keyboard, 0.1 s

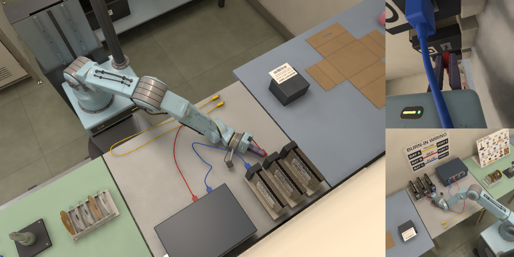R 222 1068 426, 86 6 -50, -4 100 5, 11. Base. Camera 1981, -3 89 45, 100 3 0

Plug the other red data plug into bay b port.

> d1 f1 s2 x11
